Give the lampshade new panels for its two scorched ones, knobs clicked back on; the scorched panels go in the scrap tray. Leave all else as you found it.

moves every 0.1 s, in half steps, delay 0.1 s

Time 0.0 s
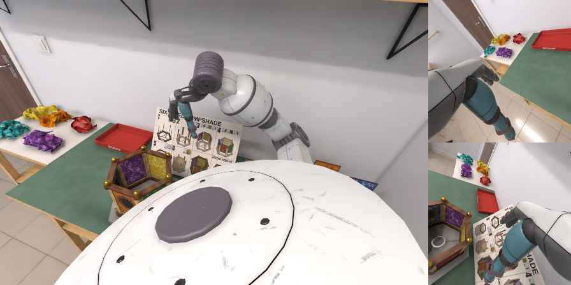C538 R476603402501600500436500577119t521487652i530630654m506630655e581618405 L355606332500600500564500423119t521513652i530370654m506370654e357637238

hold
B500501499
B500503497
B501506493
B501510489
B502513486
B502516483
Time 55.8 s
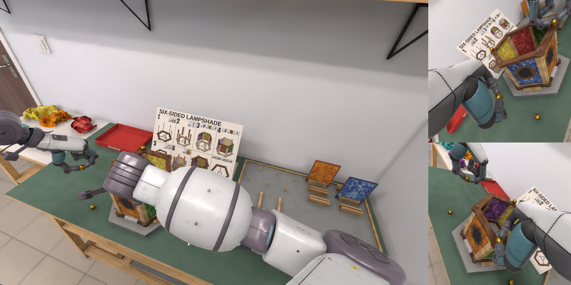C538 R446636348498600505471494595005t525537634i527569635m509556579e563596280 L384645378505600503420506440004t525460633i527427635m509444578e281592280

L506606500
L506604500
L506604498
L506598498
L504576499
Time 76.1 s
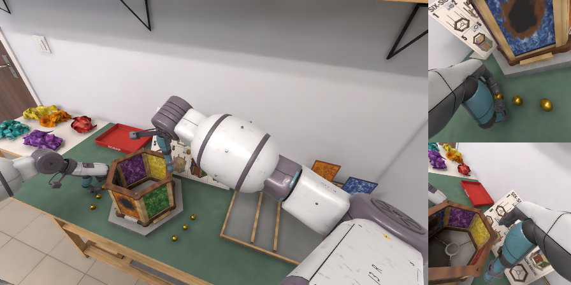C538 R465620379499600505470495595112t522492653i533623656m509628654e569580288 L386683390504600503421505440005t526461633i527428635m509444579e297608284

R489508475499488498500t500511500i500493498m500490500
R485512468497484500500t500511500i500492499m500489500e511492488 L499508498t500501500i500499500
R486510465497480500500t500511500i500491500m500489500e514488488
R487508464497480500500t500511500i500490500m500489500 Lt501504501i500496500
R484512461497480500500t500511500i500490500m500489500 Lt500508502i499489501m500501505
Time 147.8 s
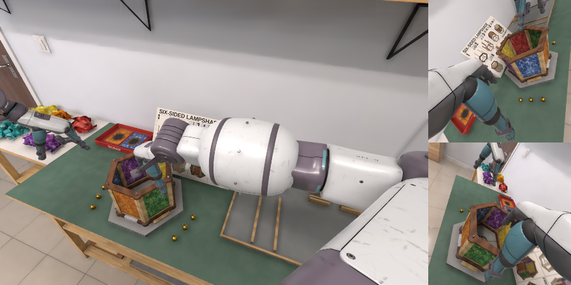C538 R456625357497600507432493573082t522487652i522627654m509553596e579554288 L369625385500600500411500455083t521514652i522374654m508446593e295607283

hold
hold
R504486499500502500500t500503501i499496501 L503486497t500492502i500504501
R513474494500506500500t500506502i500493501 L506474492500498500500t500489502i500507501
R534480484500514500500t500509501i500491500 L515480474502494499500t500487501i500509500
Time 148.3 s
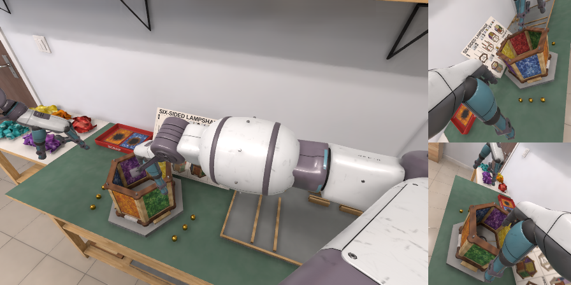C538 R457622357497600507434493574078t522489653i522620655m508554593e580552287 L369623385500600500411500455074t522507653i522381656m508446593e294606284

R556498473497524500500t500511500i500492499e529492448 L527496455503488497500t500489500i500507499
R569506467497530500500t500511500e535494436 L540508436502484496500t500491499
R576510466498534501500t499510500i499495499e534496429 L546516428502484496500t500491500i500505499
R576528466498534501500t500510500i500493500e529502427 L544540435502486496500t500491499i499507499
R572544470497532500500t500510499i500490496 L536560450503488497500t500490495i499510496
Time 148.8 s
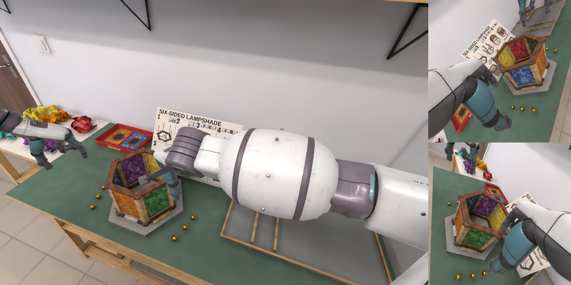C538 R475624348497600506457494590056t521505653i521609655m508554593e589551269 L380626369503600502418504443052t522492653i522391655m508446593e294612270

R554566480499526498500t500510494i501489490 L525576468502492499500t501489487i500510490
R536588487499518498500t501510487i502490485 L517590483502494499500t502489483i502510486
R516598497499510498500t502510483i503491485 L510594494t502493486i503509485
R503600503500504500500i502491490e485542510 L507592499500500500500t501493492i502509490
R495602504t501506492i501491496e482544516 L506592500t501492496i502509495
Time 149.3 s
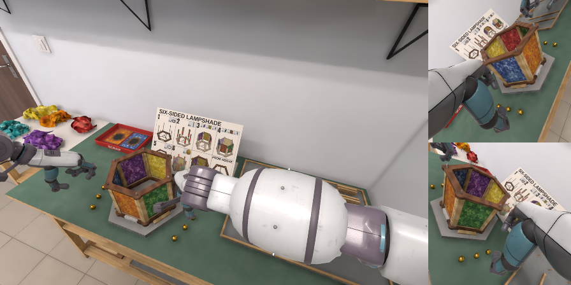C538 R484647346498600505471495595030t524522637i524591636m508554593e589560263 L385649365504600503420505440028t524476635i524409636m508446593e299620258

R494602502t500506496i500497499e479550513 L504592502t500496499i500503499
R494598502t500504498i500497500e478552511 L506588500t500500499i500503500
R494592502e478548511 L506580500t500501500
R497572503t500501500i500498500 L503562500t500498500i500502500
R498548501t500504500 L502540499t500499500
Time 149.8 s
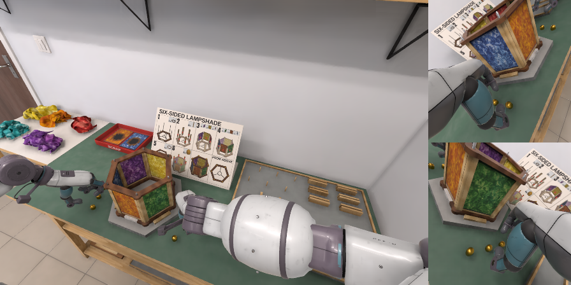C538 R483672346498600504470495595022t524527633i525586635m508554593e583572266 L386671365504600503420505440021t524472633i525414635m508446593e305625253

R500524500t500502499i500498499m500500499 L499518498t500496499i501505499m500500498
Rt501505499i501494498m500500497 Lt500498500i500501500m500500499
Rt500502500i500501500m500501500 Lt500497499i500502499
Ri500499500m501500500 L500500500t500499500i500498500m500500501
Ri499503501m500500502 Li500498500
hold
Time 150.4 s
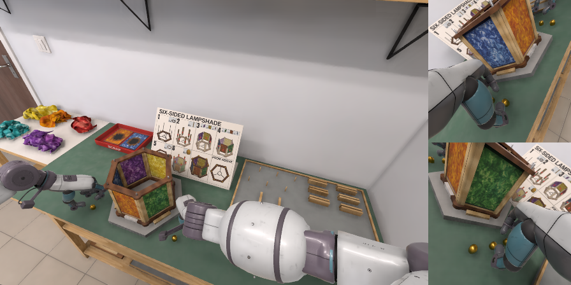C538 R483675346498600505470495595017t524532633i525584635m509554593e583574266 L386674365504600503420505440017t524468633i526416635m508446593e305626252

Rt500501500i500499500 L500502500t500499500i500501500
R500508500t500505500i500495500 L500510500t500496500i500504500
R500518500 L502520499t500496500
R499526498500502500500i500495500 L502526499t500496500i501504500
R500528500t500502500i500495500 L500528500i501504500
R500526500 L500524500i501504500
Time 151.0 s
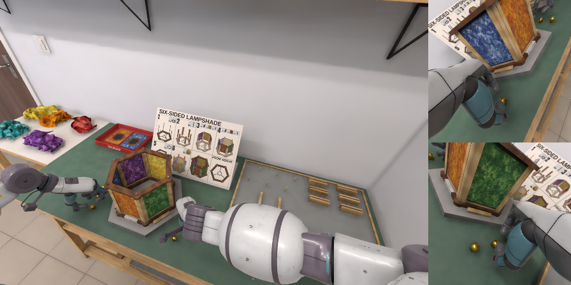C538 R483679346498600505471495596010t524536633i526579635m508554593e581577266 L386678365504600503420505440011t524464633i526420635m508446593e307627251

R500520500t500502500i500495500 L500518500t500498500i500504500e500500500
R500510500t500499500i500495500 L500510500t500498500i500504500
R500504500t500497500i500495500 Lt500497500i500504500
Rt500497500i500498500 L500502500t499497500i500504500
Rt501505498i501497498m500500498 Lt500499500i500501500
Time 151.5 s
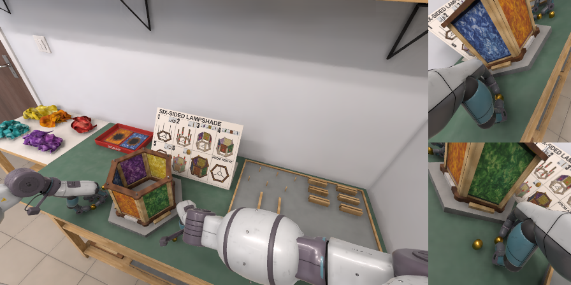C538 R483682346499600505471495596007t524536633i527572635m508554593e580579266 L386682365504600503420505440005t524461633i527425635m508446593e307627251

Rt501512496i501492495m500499496 Lt501495497i501506497m500500497
Rt501516494i502489493 Lt501490495i502510495m500501496
Rt501513495m500500496 Lt501488495i502512494
Ri502488494m500500496 Lt501487495i502513494m500500496
Rt502513495m500500496 Lm500500496
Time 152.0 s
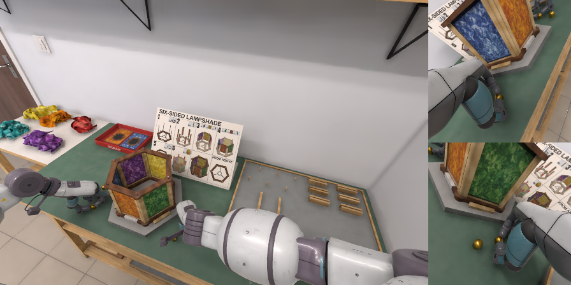C538 R483683346499600505471495596003t524539633i527571634m508554588e580579266 L386682365504600503420505440003t524460632i527427635m509447589e307627251

R500498500m500500496 L500498500m500500496
R500482500m500500496 L500482500m500500496
R503458500e511472501 L498458501
R504430499m500500496e518456500 L496428501t502486494m500500496
R505412496 L494408500
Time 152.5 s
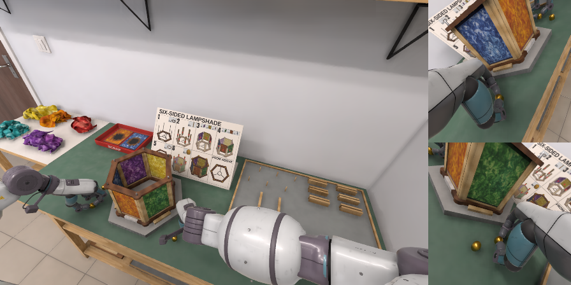C538 R483676346499600505471494596002t524539633i527571635m508554582e583573266 L386675365504600503420506440003t523460633i527427635m509446583e305625252

R503404495 L495402497m500499497
R506400498m500502498 L496398498e474476528
R505400496 L496396501e473472533
R503398497 L496396501m500499499
R501396502 L504396499
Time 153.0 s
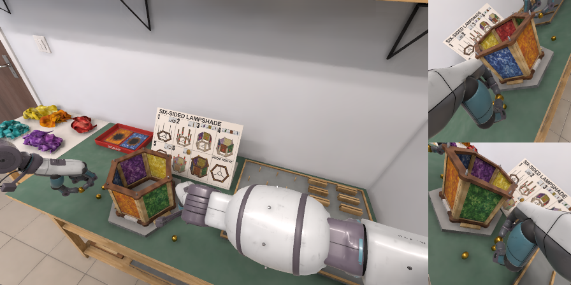C538 R484650345498600506471494596003t524539633i527571635m508556579e589560262 L384648365504600504420506440003t523460633i527427635m509445580e298619259

R495402507e511454506 L516404494e514502538
R484410524e501464528 L542418490e568544536
R471426543e486480551 L568436487e619574534
R457456566 L589464484e627572531
R448480577 L600486485e609550528
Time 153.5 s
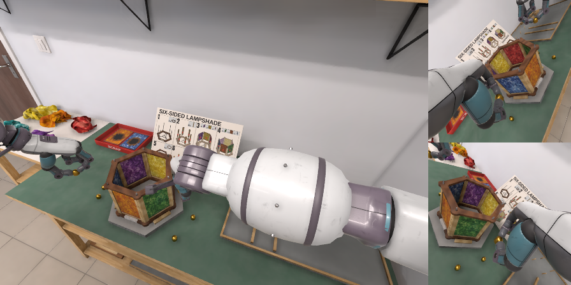C538 R480626351498600505471494596004t524539633i527571635m508556578e587554272 L395626362505600504420506440003t523460633i527427635m509444579e317630267

R445500574 L599502483e611548515
R451504563 L586502484e599538507
R470520536 L559514486
R487522516 L530518492
R497518503 L512518495
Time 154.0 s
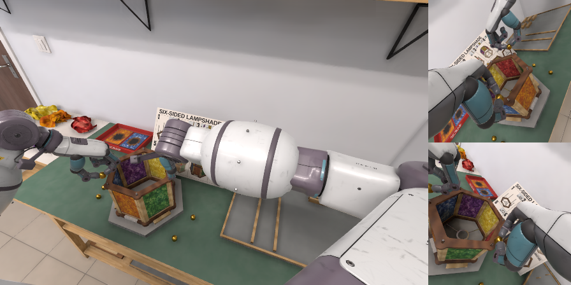C538 R468628367499600504471495596004t524539633i527571635m508556578e578558287 L416627359504600503420505440003t523460633i527427635m509444579e336638269

R498508501
L500500500
R500502500
Lt503486494
hold
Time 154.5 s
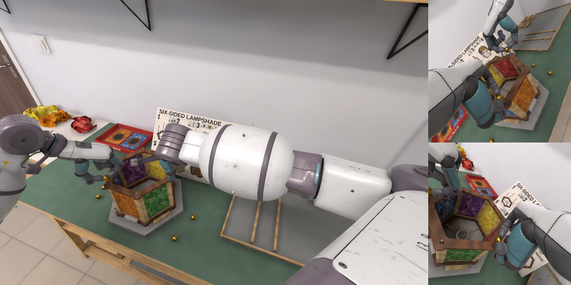C538 R468630367498600505471495596004t524539633i527571635m508556578e578559287 L417629358504600503420505440003t523460633i527427635m509444579e337638268

hold
R502512499 L499506496
R503524497 L498512494
R503528497 L499518496
R502524499 L500518500
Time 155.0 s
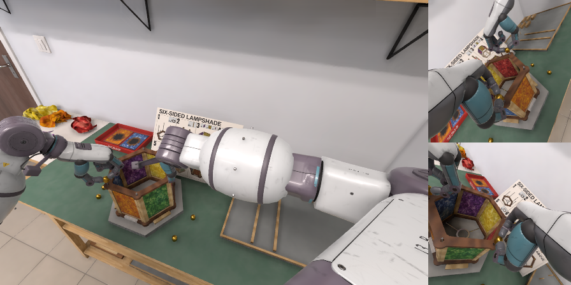C538 R468633367498600505471495596004t524539633i527571635m508556578e578561286 L417631357504600503420505440003t524460633i527427635m509444579e336639266

R502524499 L501516502
R500512500 L501512502
L501506502
R500502503 L500506500
R500506503 L500504500
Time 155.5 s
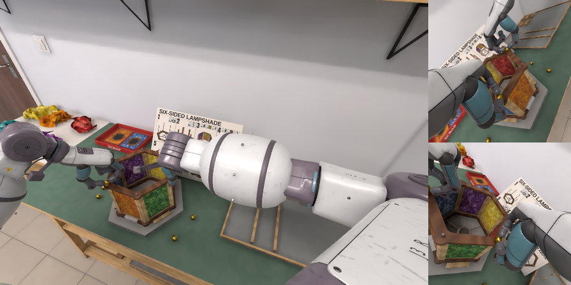C538 R468636367498600505471495596003t524539633i527571635m508556578e578562286 L417634357504600503420505440003t524460633i527427635m509444579e336639264

R500510503 L500506500
L501508502
R501510502 L501508502
L501508502
hold
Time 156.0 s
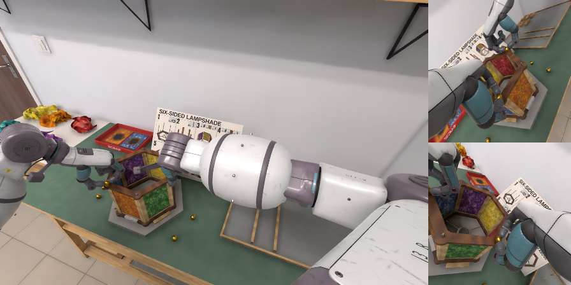C538 R468636367498600505471495596004t524539633i527571634m508556578e577562286 L417634357504600503420506440003t524460633i527427635m509444579e336639264

hold
R500508503t501507497i501494497 L501506502t502493497i501506497e512506495
R500506503t500500501i500499500 L501504502t499500500i500501500e522508492
Rt500499500i500501500 Lt500501500i500499500e516506494
hold
Rt500499500i500501500 Lt500501500i500499500
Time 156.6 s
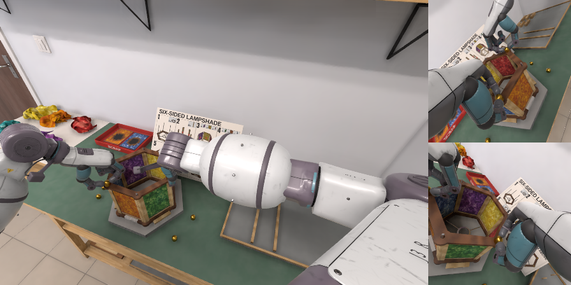C538 R468636367498600505471495596006t523538633i527572635m508556578e577563286 L417635357504600503420505440006t523461633i527426635m509444579e339641263

R500500500t501499500i500501500 Li500499500
Rt500494501i499506500m500500501 Lt500505500i499494500m500500501
R500498500t501492501i498513500m500499506 L498498501t501508500i499490500m500501506
R500482500t500491500m500498509 L500480500t501510501i499491500m500500507e524504506
R502464499t500497500i499507500m500498509 L497462503t500504500m500500507e528504518
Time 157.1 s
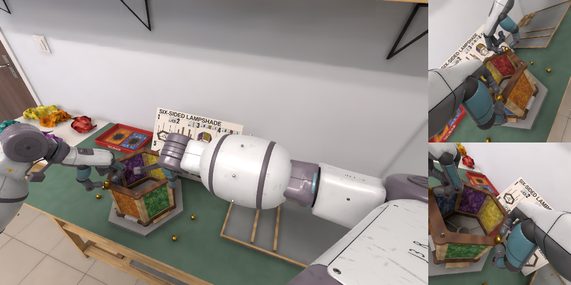C538 R468635367498600505471495596019t524530633i526584635m508554584e578562286 L417633358504600503420505440018t524469633i526417635m509445584e341641263

R509456495t500501500m500500507 L484460512t500499500m500500507
R524460488t500503500m500501505 L463470524m500501506
R549474477m500501504 L436482539m500501505
R569490467499498498500 L417492551
R581510462e543468421 L411500556498500501500m500500501
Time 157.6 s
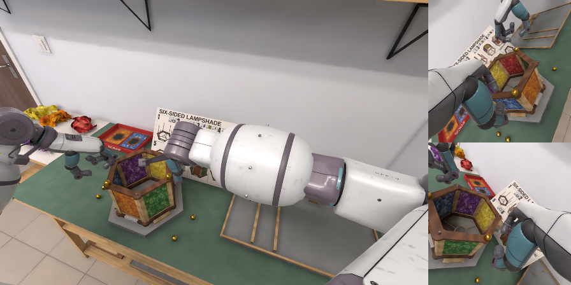C538 R478626362499600505471495596019t524531633i525585635m508555592e585555276 L404626365504600503420505440017t524469633i526415635m509446592e336638270

R578524465 L414508556
R562554473 L420534551
R538582483 L432564543
R515596493 L457588529
R502598499e488538508 L482600516
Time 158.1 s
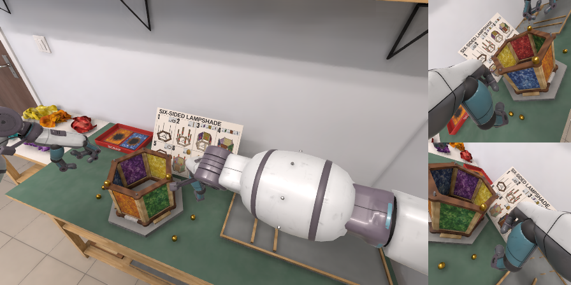C538 R492642356499600505471495595019t524531633i525586635m508555593e590556263 L385638377504600502420505440017t524468633i526415635m509446593e328635269

R496602501e483542514 L498608504
R494600502e481548514 L507608499
R493598501e479550513 L510608496
R496592501e479548510 L507604496
R496568501e484538506 L506580498
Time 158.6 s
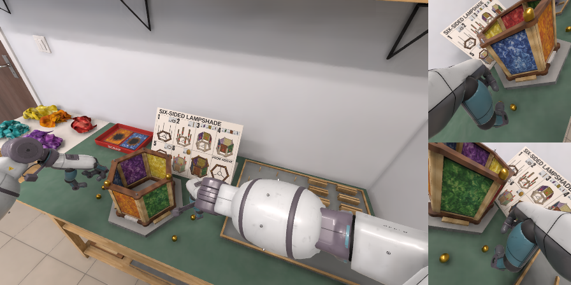C538 R491669357499600504470496595019t524531633i525586635m508555593e584569267 L385667378504600502420504440017t524468633i526415635m509446593e332639259

R497546500e489526502 L506554498
R500522500 L503528497
hold
hold
R499502498
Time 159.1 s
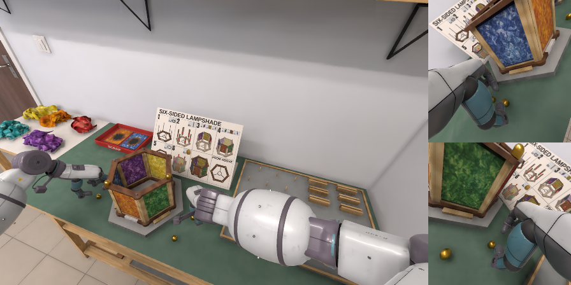C538 R491675357499600505470495595019t524531633i525586635m508555593e583572268 L386674378504600503420505440017t524468633i526415635m509446593e334640257

hold
hold
R497510500t500501500i500499500 L500510500t500498500i500501500
R492518499501500502500t500504500i500496500 L500520500t500495500i500505500
R492526499 L499528498
R494528500t500504500i500496500 L498526501502500499500i501505500
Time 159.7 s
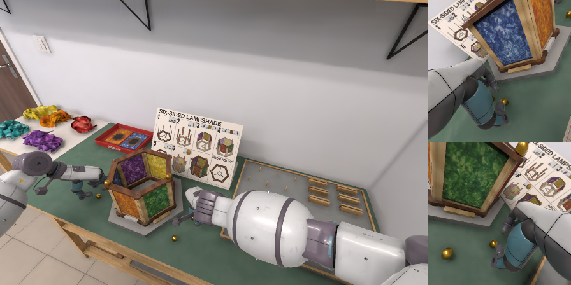C538 R489677357499600505470495595015t524533633i526583635m508555593e581575268 L386677378504600503420505440013t524466633i526418635m509446593e334640256

R499528498i500496500 L500526500i501505500
R500520500t500502500i500496500 L500520500t500499500i501505500
R500510500t500502500i500496500 L500510500t500498500i500505500
Rt500502500i500496500 Lt500497500i500505500
Rt500503500i500496500 Lt500497500i500505500
